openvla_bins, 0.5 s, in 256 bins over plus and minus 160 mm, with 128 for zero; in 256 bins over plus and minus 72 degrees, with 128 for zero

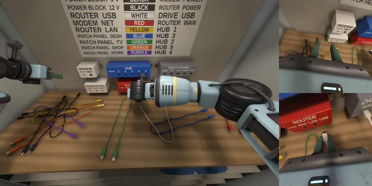R -5 12 609, 0 9 100, 100 0 0, 15. L -394 -79 465, 5 -1 100, 100 6 -5, 34. Base. Head 0 40. Camera 480, 0 -76 -64

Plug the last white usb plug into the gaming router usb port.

128 127 143 128 128 129 0 128 128 128 128 128 128 79 128 128 128 128 128
